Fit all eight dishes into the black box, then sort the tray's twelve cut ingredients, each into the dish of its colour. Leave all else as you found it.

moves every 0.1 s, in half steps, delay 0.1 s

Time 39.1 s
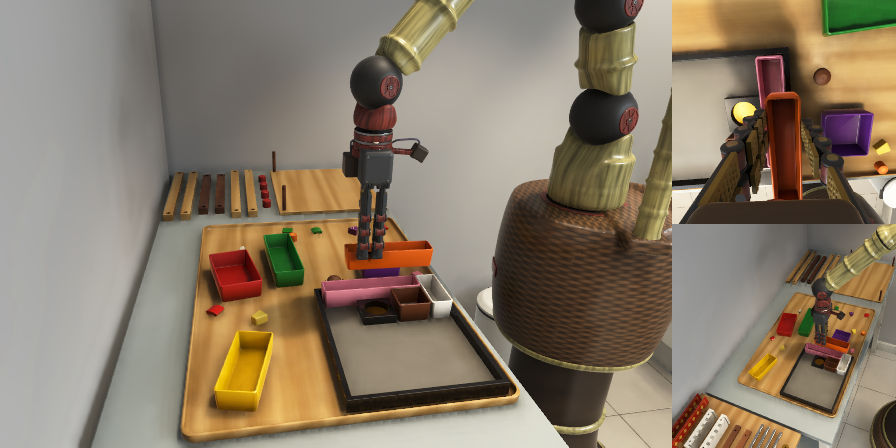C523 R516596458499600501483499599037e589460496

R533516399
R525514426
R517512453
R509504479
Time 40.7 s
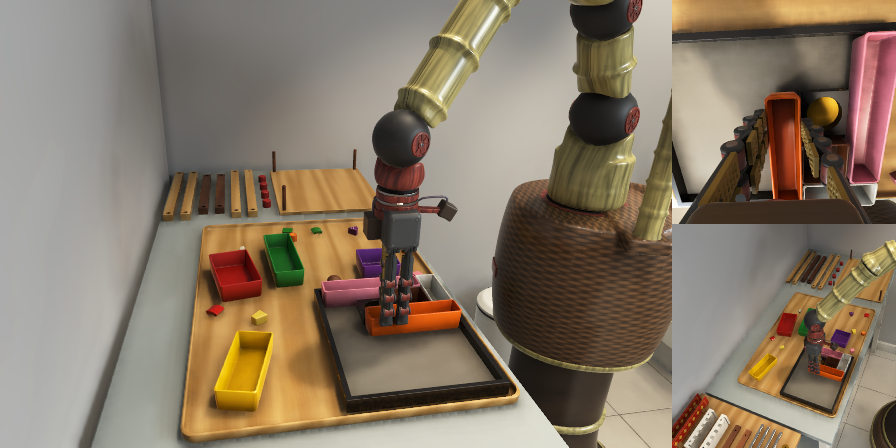C523 R524612434500600500482500598037e585470481

hold
hold
hold
hold
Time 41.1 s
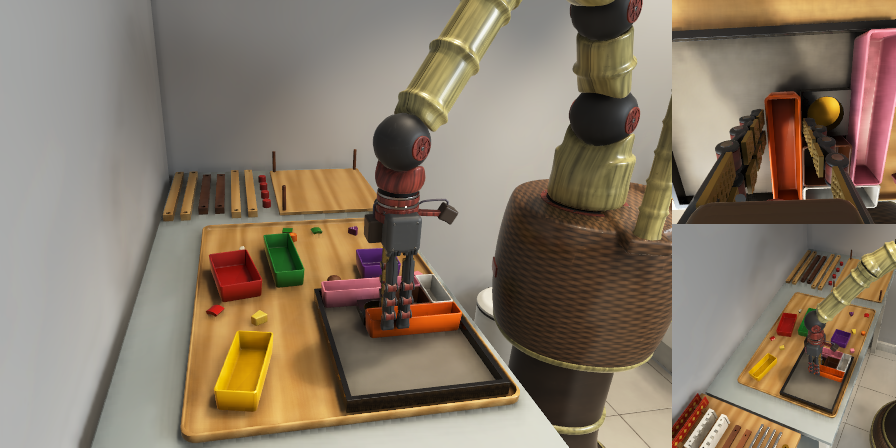C523 R525613434500600500482500598047e585470480

hold
hold
R501474504
R502452511500498500540
R502444537500480500540
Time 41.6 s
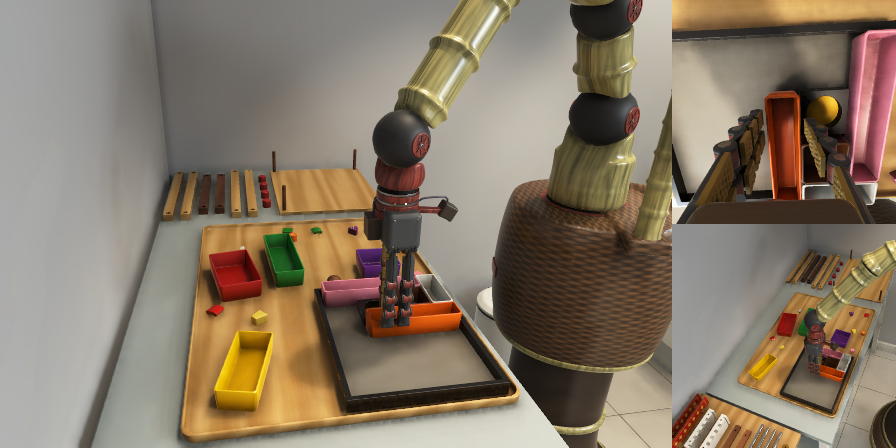C523 R524608434500600500481500598046e586468482

R504456564500456500540
R500470580500438500540
R500482582500430500540
R500492582500428500536
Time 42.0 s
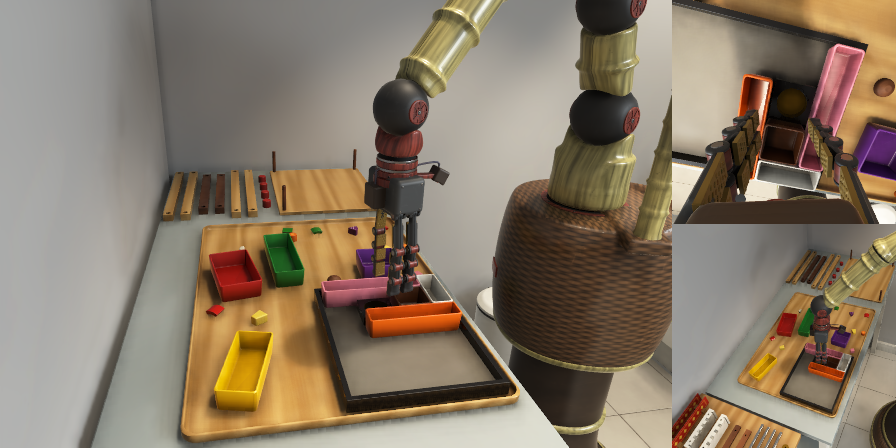C523 R524602449500600500445500584064e590462491

R500496580500426500500
R502498580500426500500
R502500582502426500500
R501502584502426500500
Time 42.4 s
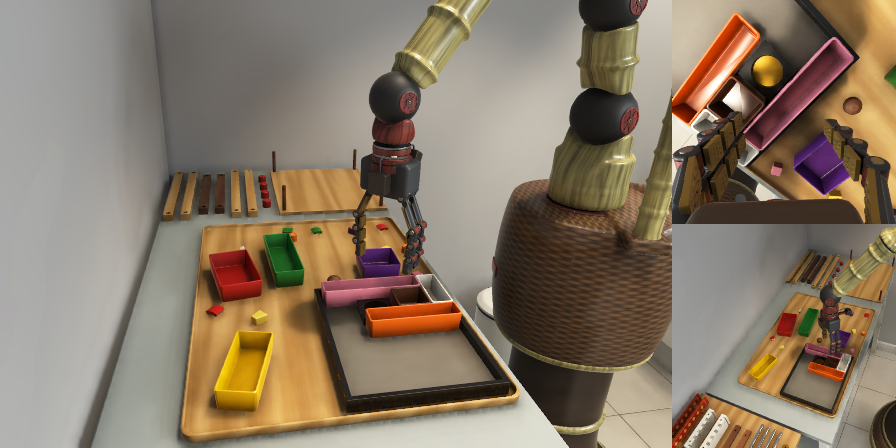C523 R524602466500600499410500544092e591459499

R501504584502426500500
R500506582500432500500
R501508578500438500500
R501510566500456500500
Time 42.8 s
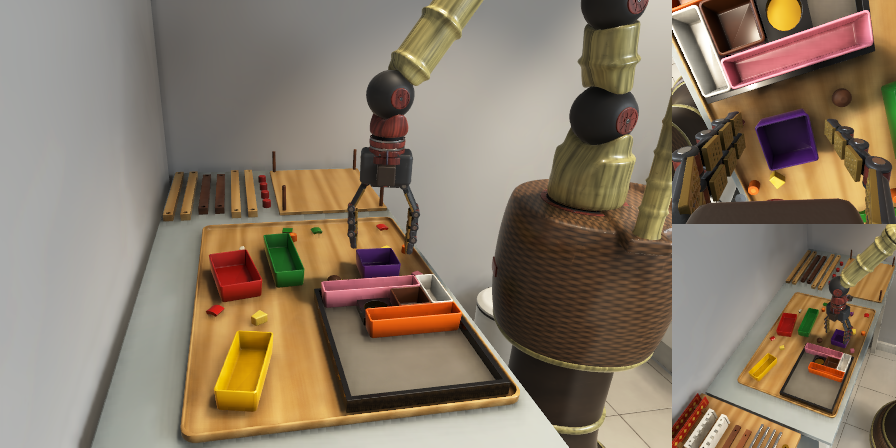C523 R524604481500600499400500502092e591458505

R503508550502474500500
R502504527
hold
R502496500
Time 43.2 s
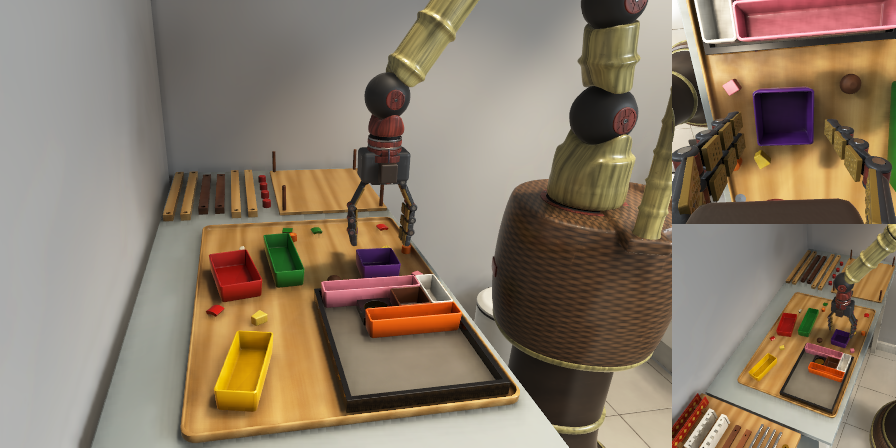C523 R523606489500600500401500485092e590458509

hold
R502498502
R502514502
R502530502
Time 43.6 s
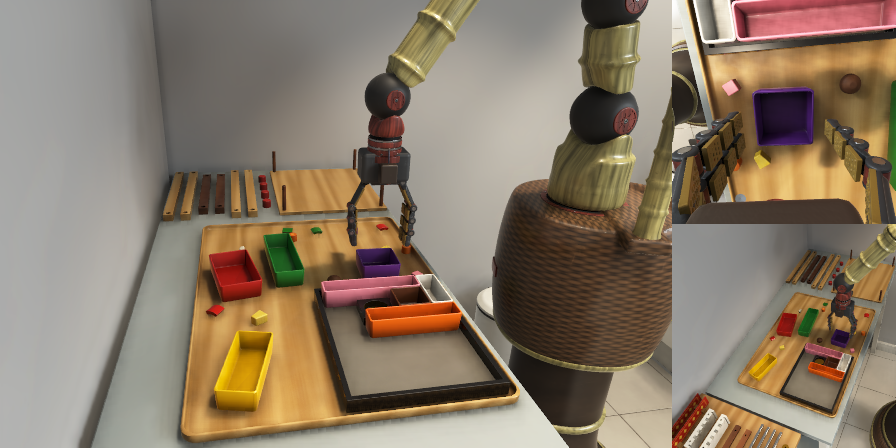C523 R523606489500600500401500485092e591458509

R502538502e465520492
R502536502e467518490
R504524501e477514495
R506514501e487512495
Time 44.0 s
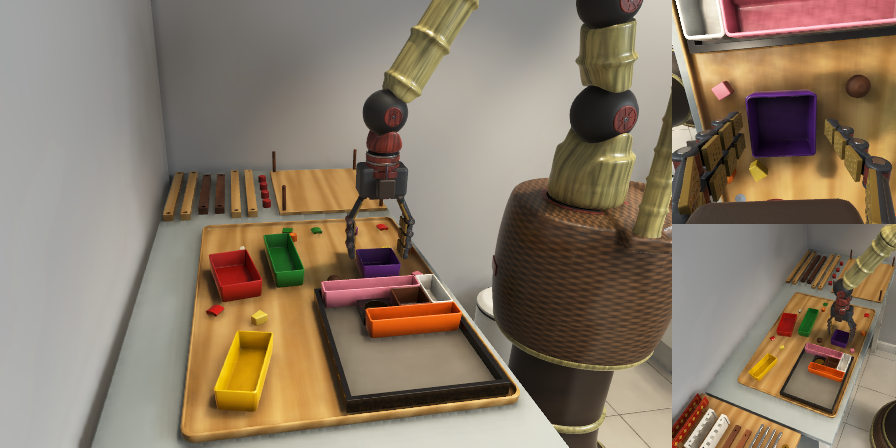C523 R523614489500600500401500485092e585461507

Re492508498
hold
R502496502500500502481
hold
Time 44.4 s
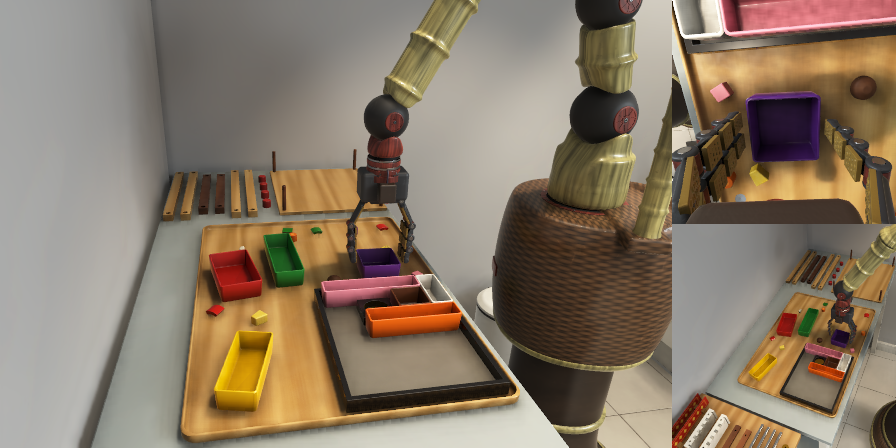C523 R524615489500600500401500485092e584462507

hold
hold
hold
hold
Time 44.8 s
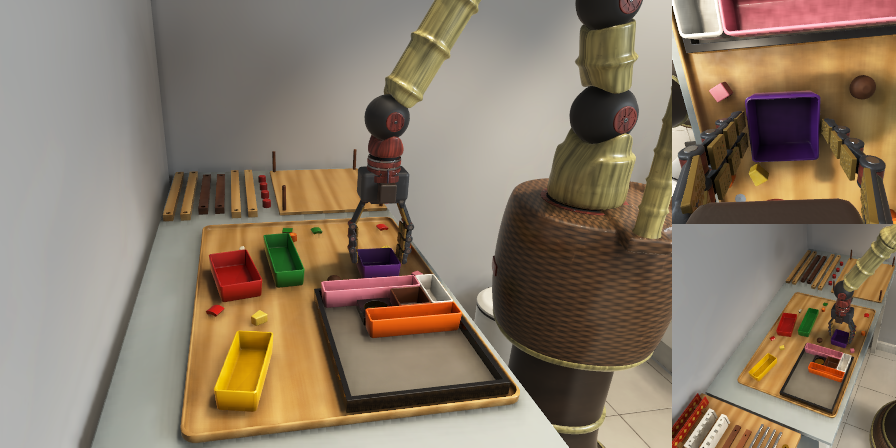C523 R523615489499600500401499485082e585462507

hold
hold
R502496500500500500493
R502496500500500500504
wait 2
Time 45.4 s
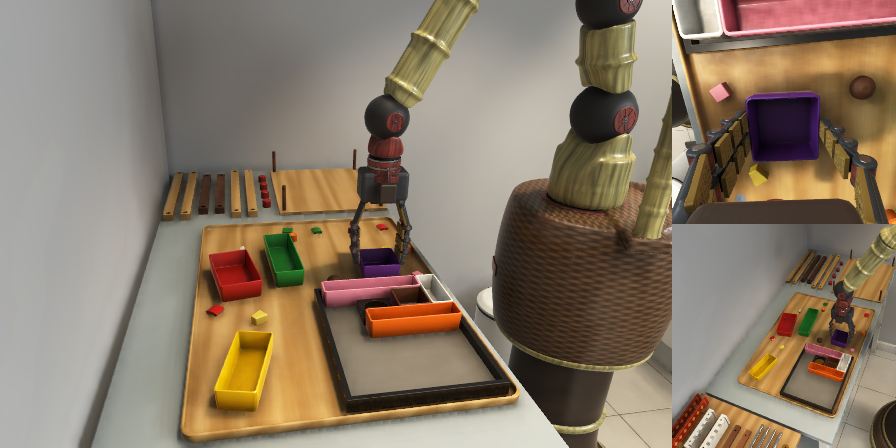C523 R523615489499600500401499485077e585462507

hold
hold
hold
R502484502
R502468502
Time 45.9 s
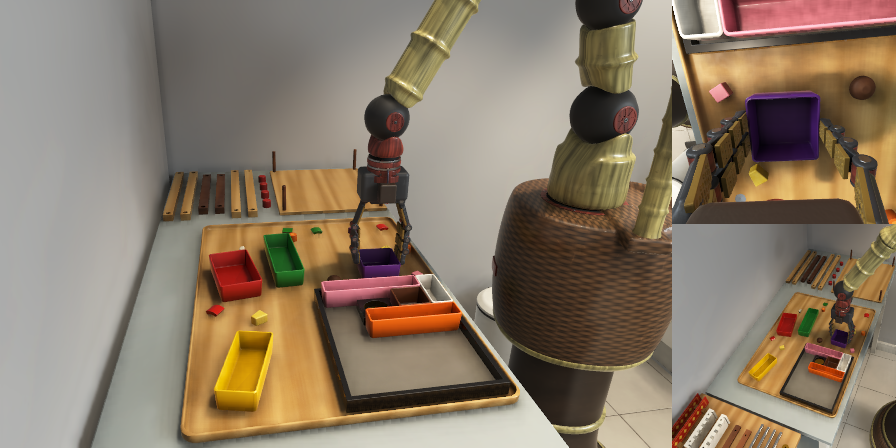C523 R523615489499600500401499485077e585462507

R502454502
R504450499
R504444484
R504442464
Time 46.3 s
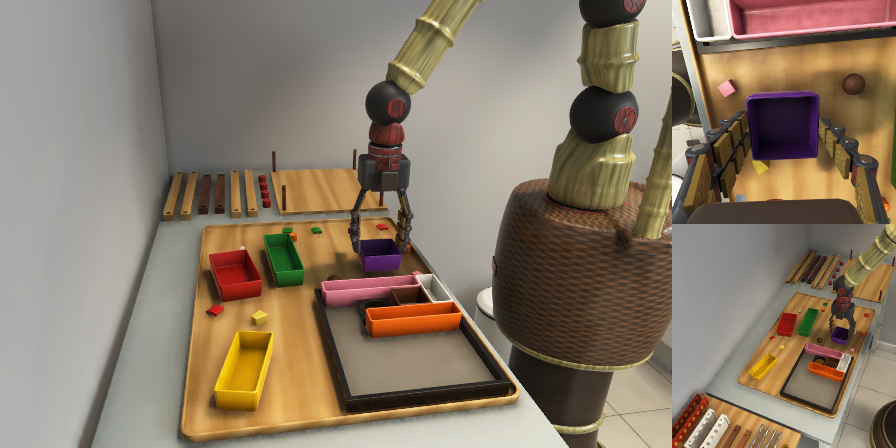C523 R524608489499600500401499485079e589458509

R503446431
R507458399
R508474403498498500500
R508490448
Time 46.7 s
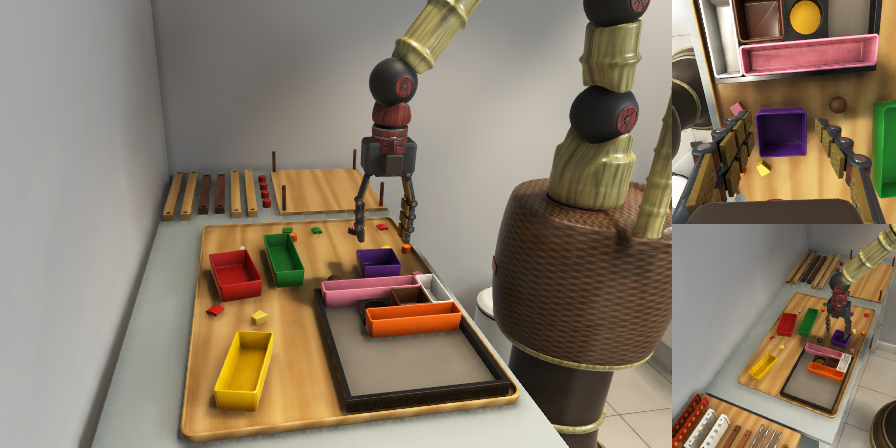C523 R524597473499600501401499485071e595455502

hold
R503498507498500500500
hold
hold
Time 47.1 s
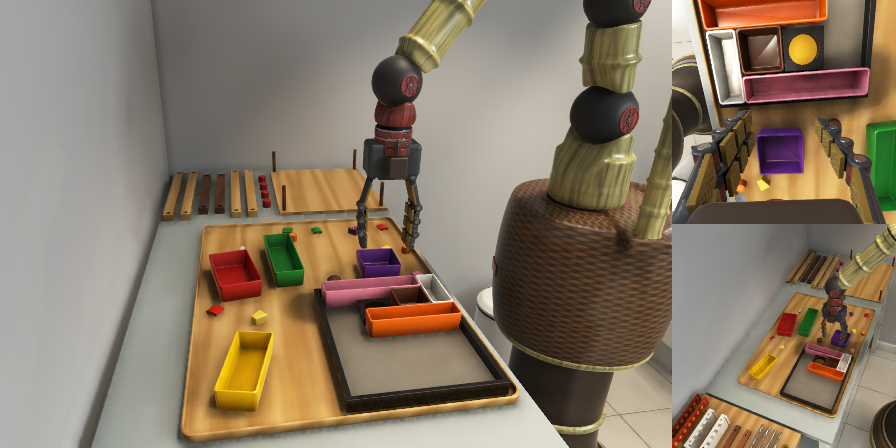C523 R525596469499600500401499485071e595456502

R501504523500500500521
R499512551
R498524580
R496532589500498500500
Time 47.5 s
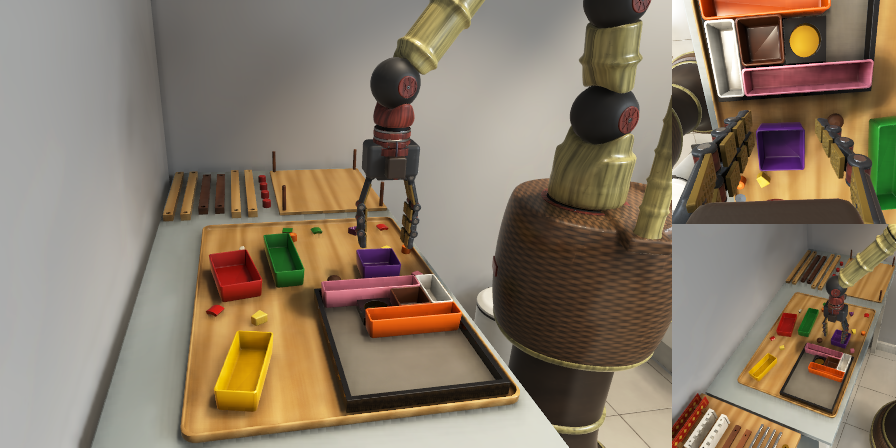C523 R524599475500600500401500484072e593456505

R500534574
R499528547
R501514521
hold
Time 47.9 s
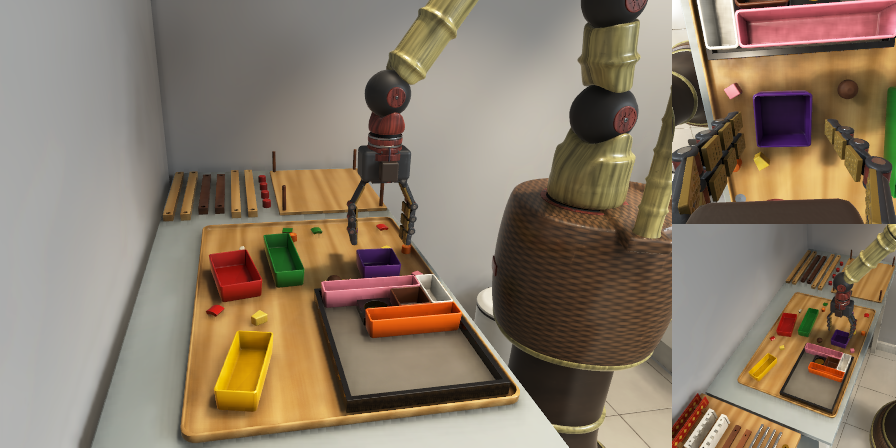C523 R523605488500600500401500484092e590458509

hold
R503514503500502500500
R503532505500504500500
R503542505
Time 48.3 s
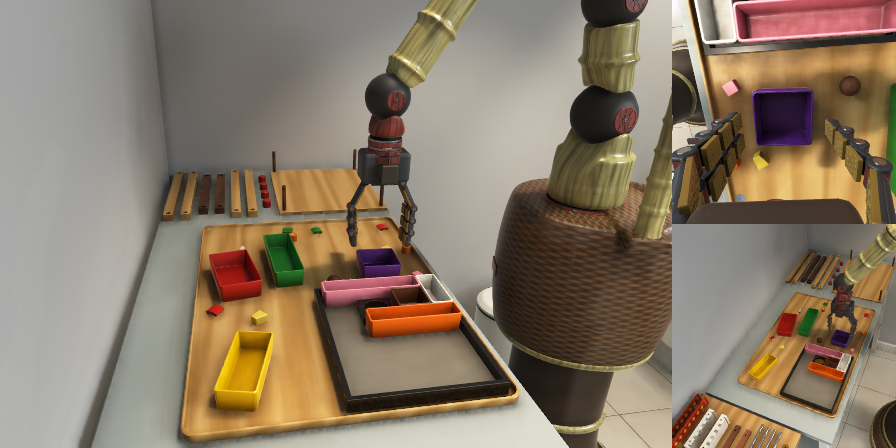C523 R524606489500600500401500484092e590458509

R502534502500502502500
R504522501
R506512501
hold
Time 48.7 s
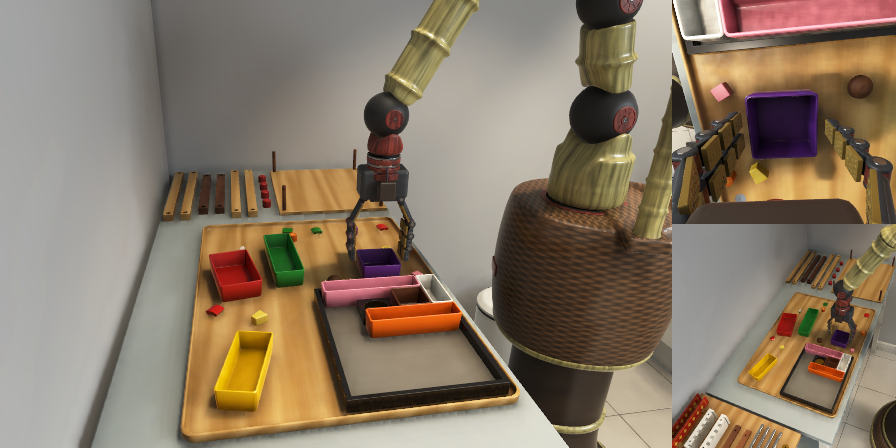C523 R523614489500600500401500486092e585462507

hold
hold
R502496502500500500480
hold
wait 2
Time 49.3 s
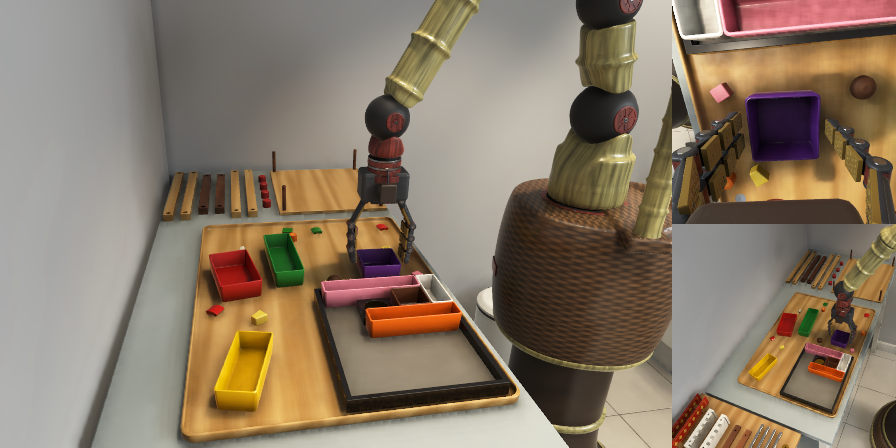C523 R524615489499600500401499486092e585462507

hold
hold
hold
hold
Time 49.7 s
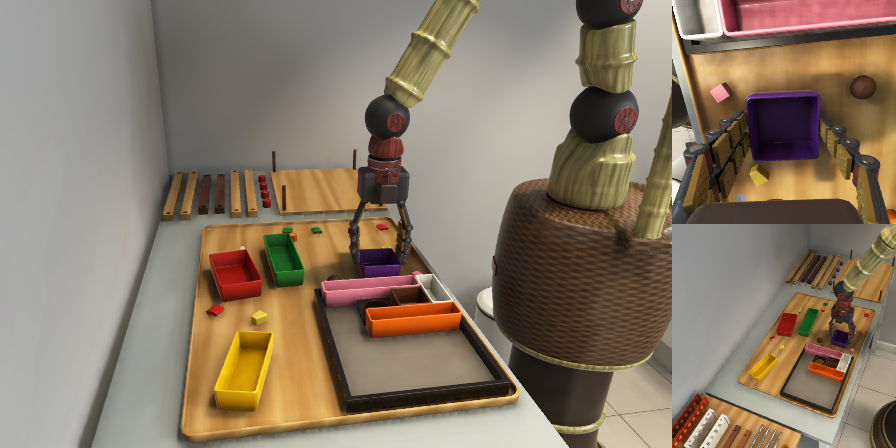C523 R524615489499600500401499486078e585462507

hold
R502498500500500500493
R502498500500500500504
hold
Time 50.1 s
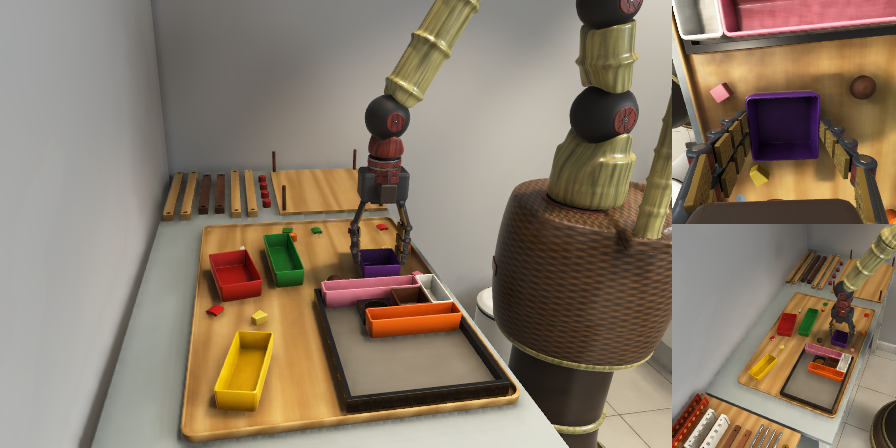C523 R524615489499600500401499486077e585462507

hold
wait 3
R502484502
R502470502
R502454502
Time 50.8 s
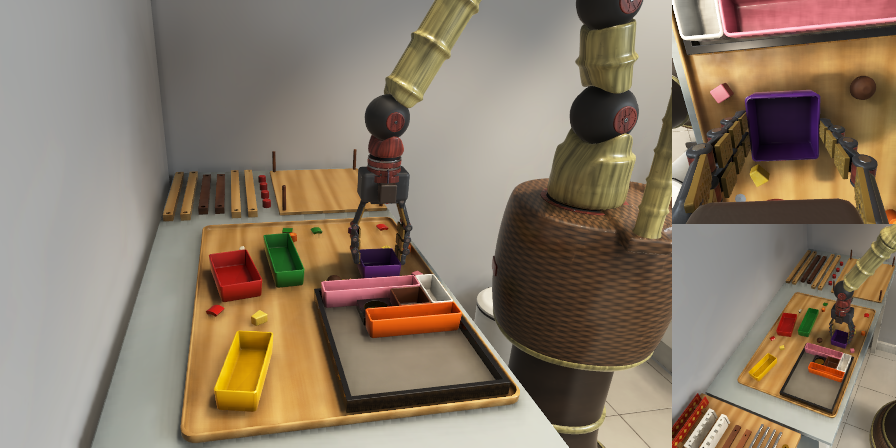C523 R524615489500600500401500486077e585462507

R504448499
R504442484
R504440466
R503446431
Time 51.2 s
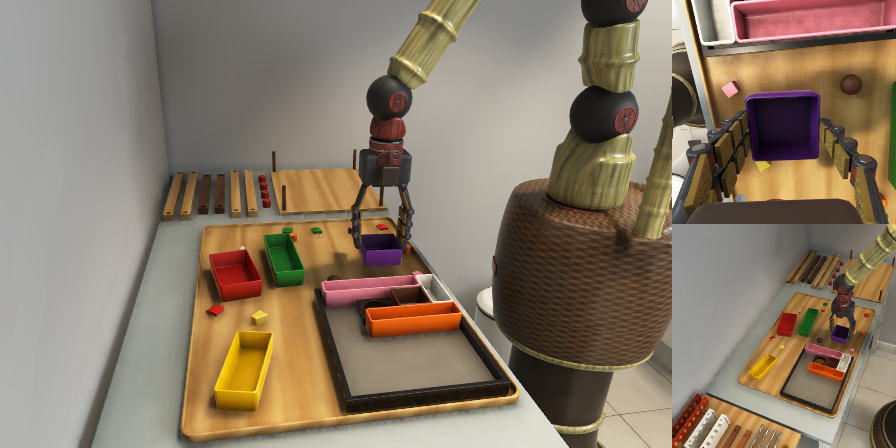C523 R524605488499600500401499486077e591457508

R507456399500498500500
R509472379
R508484375498496500500
R510494375
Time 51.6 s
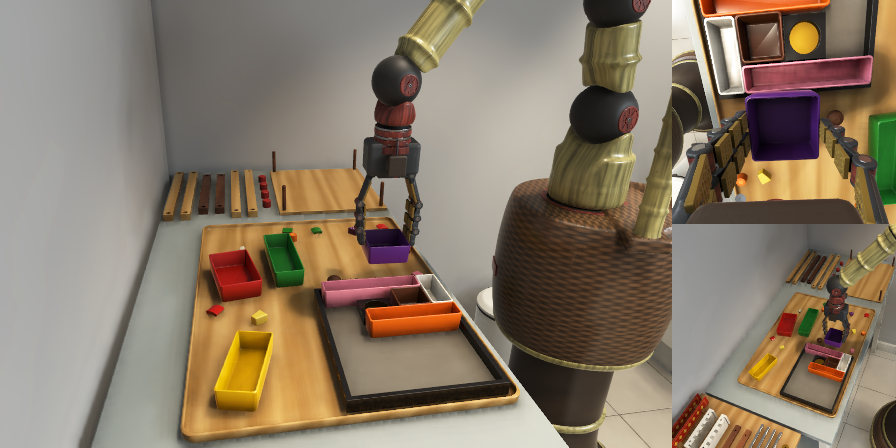C523 R525596466499600501401499485077e594456499

R508498375
R510504375498498500500
R510510377498496500500
R510516385
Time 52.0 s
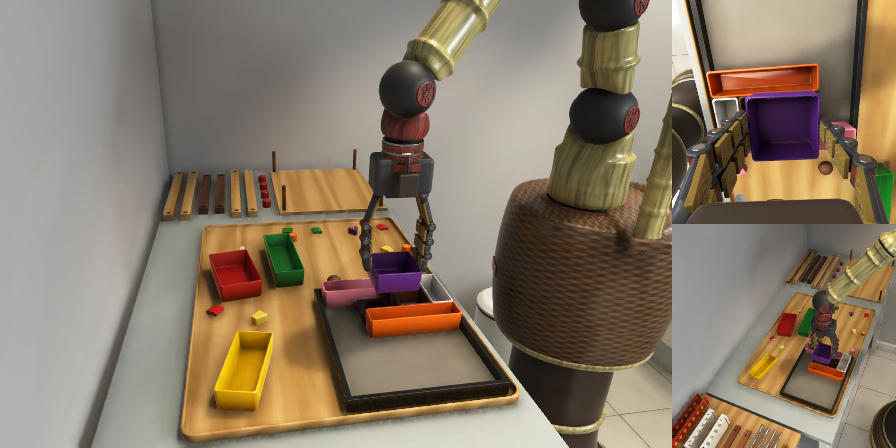C523 R526596443500600501401500483077e593460489

R507518399496498501500
R506516428
R504512456
R504506482
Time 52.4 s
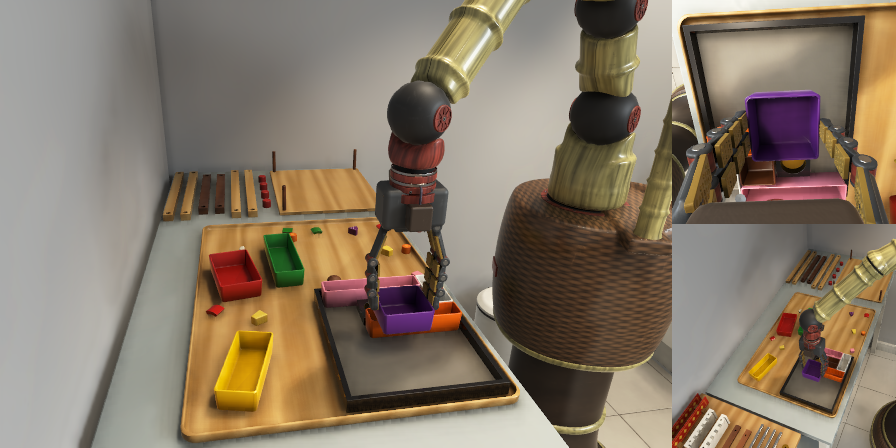C523 R528600420500600501402500482077e590467476

hold
hold
hold
R502504502502500500500
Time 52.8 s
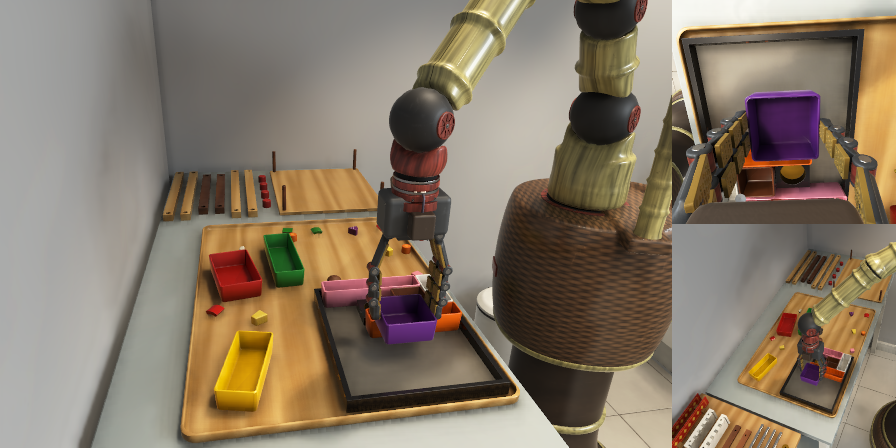C523 R528601419500600500402499482077e590468476

R502514502
R501528504502500500500
R502538502
R503538503
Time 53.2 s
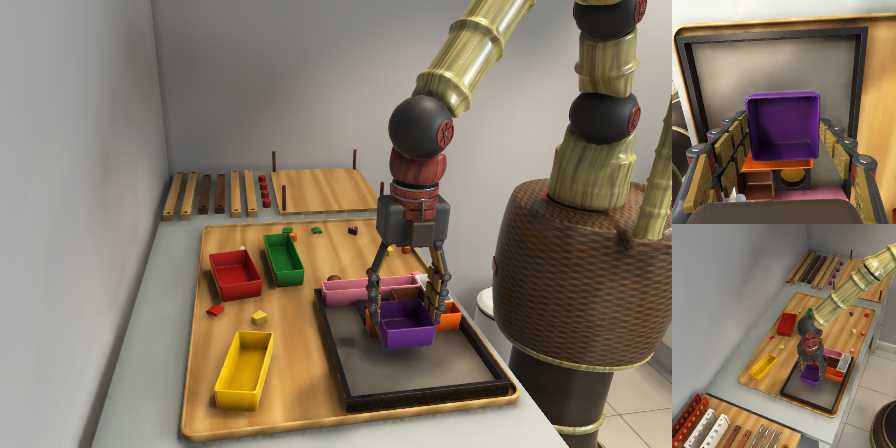C523 R528605419500600501402500482077e588470475

R503532503
R502518502
R502510502500500500510
R502502500500500500509
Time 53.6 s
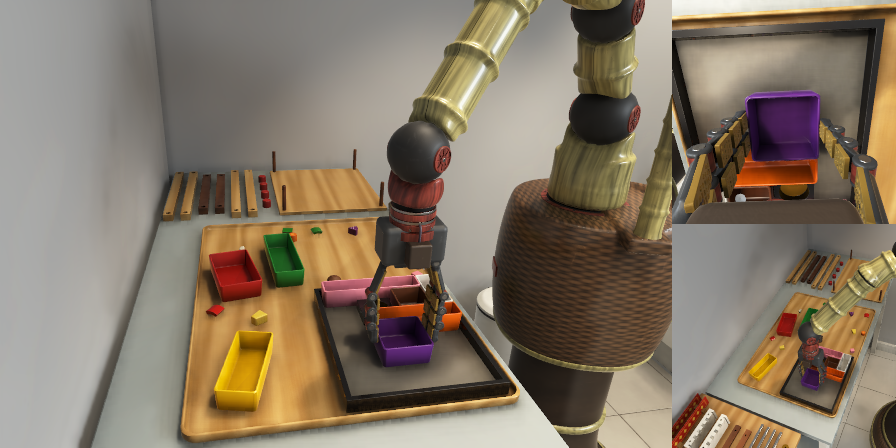C523 R528613419499600501402500482077e586474472

hold
hold
hold
hold
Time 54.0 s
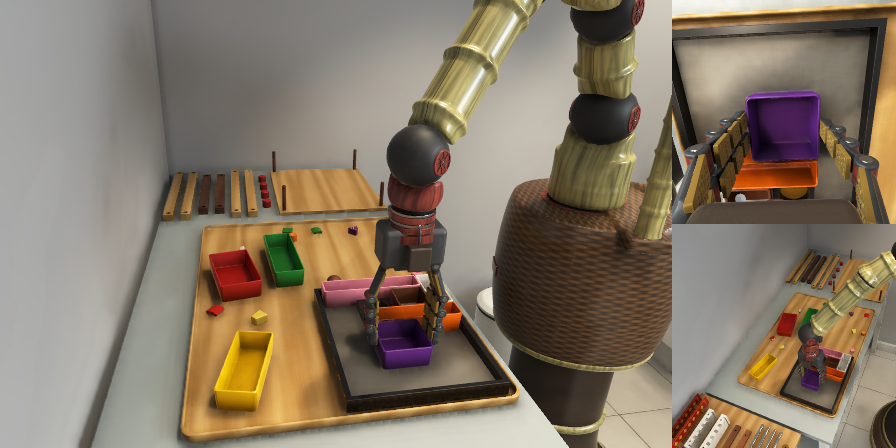C523 R528613419500600501402500482082e586474472

hold
hold
hold
R502476502
R496458507500500500506
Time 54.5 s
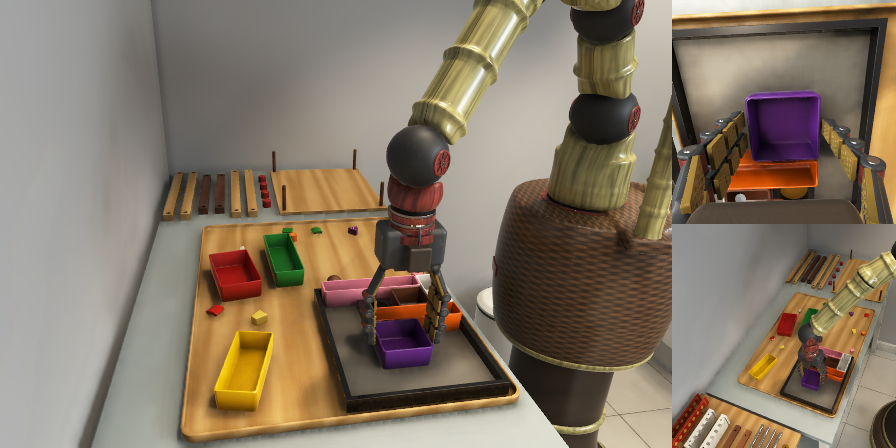C523 R528613419500600501402500482086e586474472

R475448521500498500500
R450456540500496500500
R422464556500496500500
R404476568500494500500
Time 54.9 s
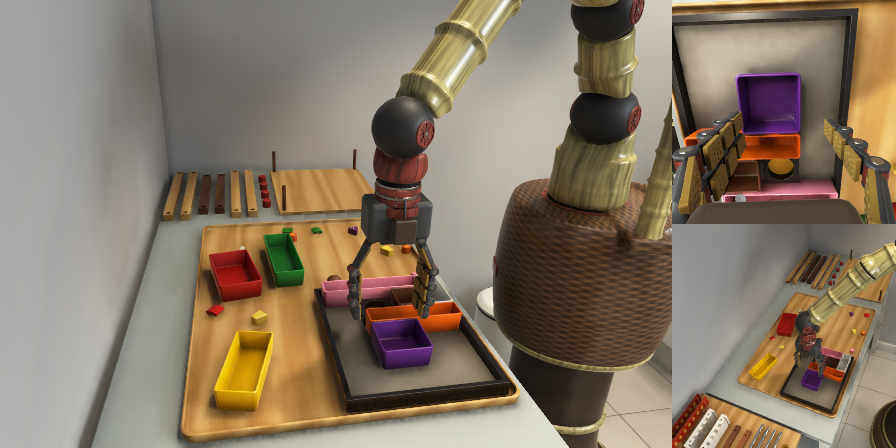C523 R520604425499600501402500480092e585470476

R399486573500492500500
R399490573500492502500
R399494573500492502500
R401496574500492502500
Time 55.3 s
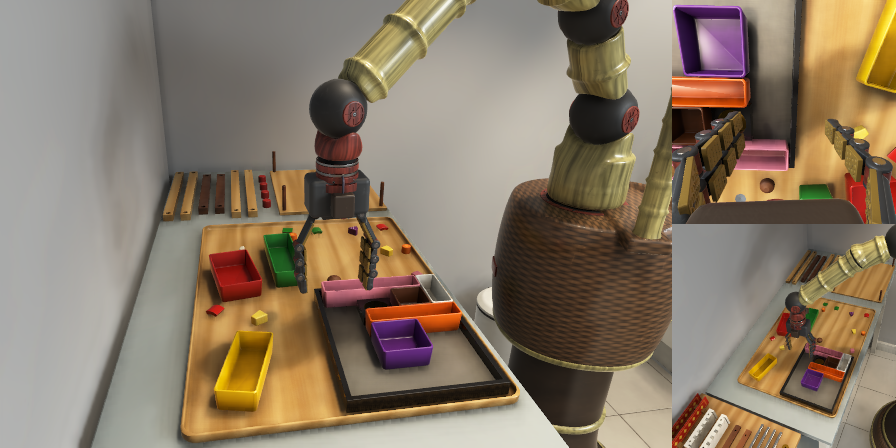C523 R496602441500600501403500474092e573475485

R399500573500492502500
R399502573500492502500
R397504573500492502500
R400506571500492502500
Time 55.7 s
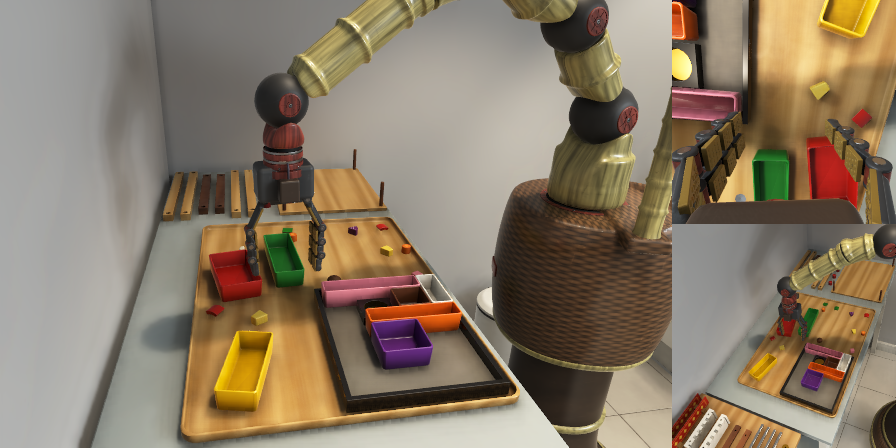C523 R477602455500600500405500469092e564480490

R409508567500494502500
R421508560500496502500
R443504544
R465504527502498502500
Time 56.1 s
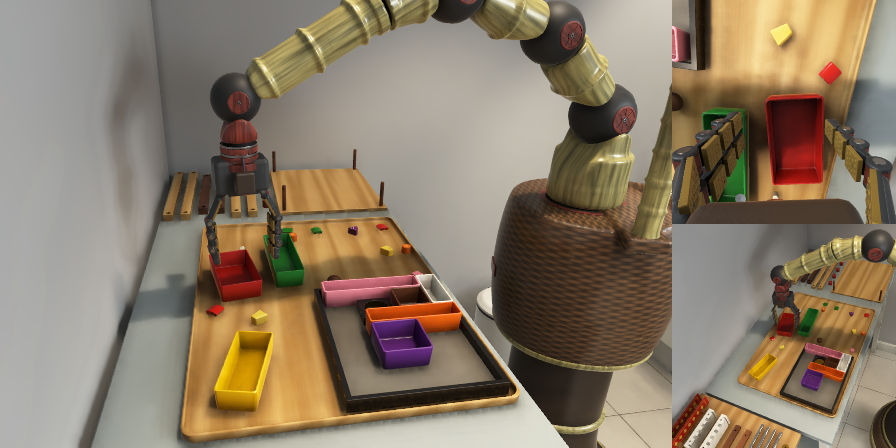C523 R458605468501600500406500465092e552491496

R485500513
hold
hold
hold
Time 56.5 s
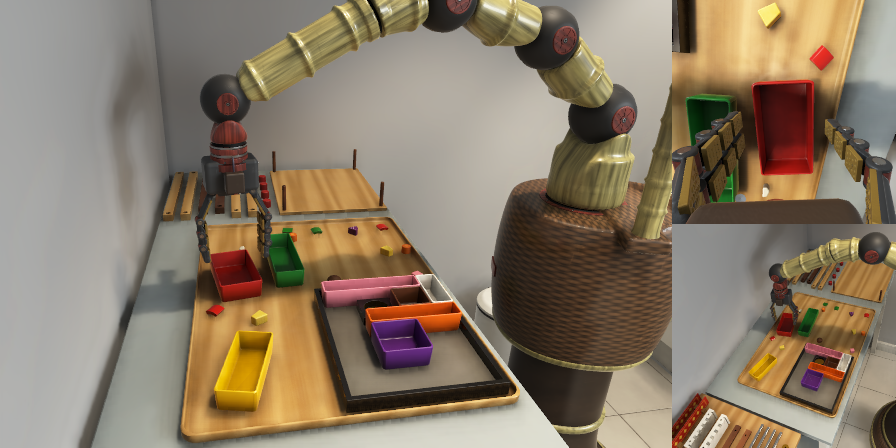C523 R455605470500600500407500464092e549495497

R504514501
R502532498
R502542498
R502534500
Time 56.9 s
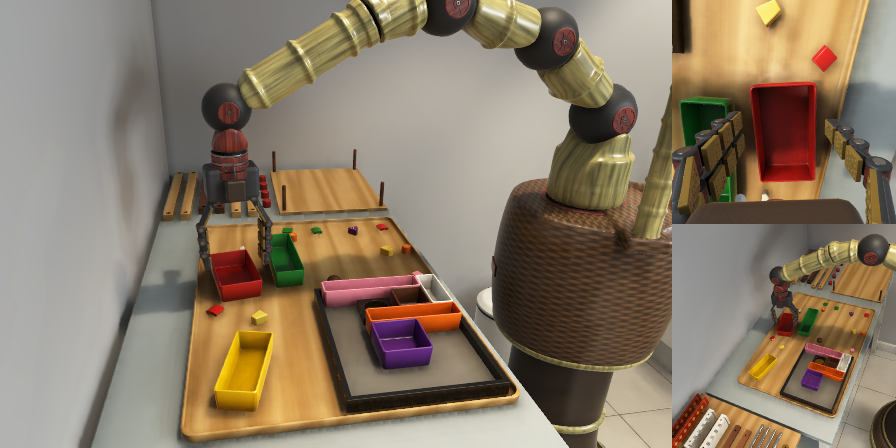C523 R455611470500600500407500464092e548498497

R503522503
R503510503
hold
hold
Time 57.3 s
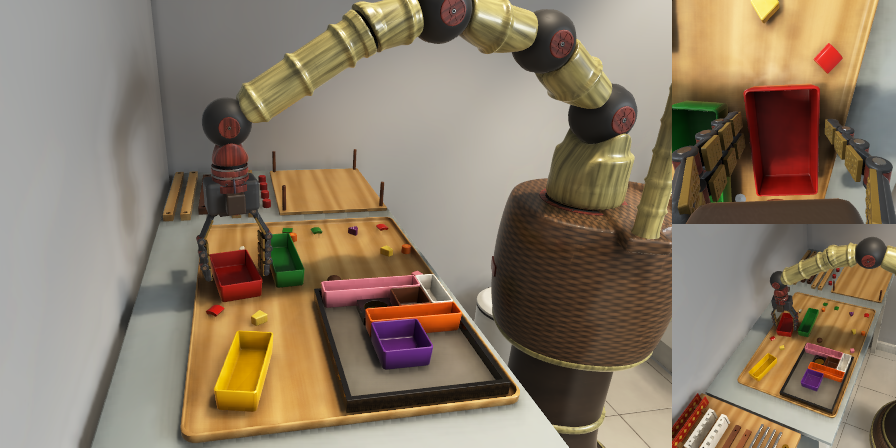C523 R455615470500600500407500464092e547500496

R502496500500500502480
hold
hold
hold
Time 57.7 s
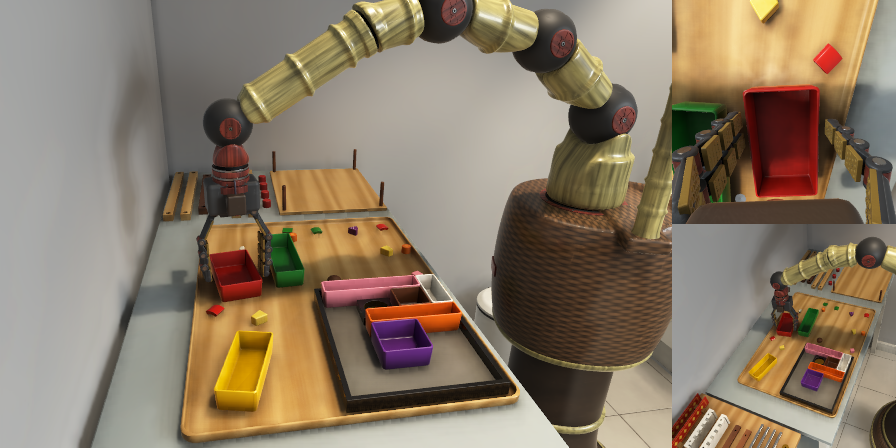C523 R455615470499600500407499464092e547500496

R503496503
hold
hold
hold
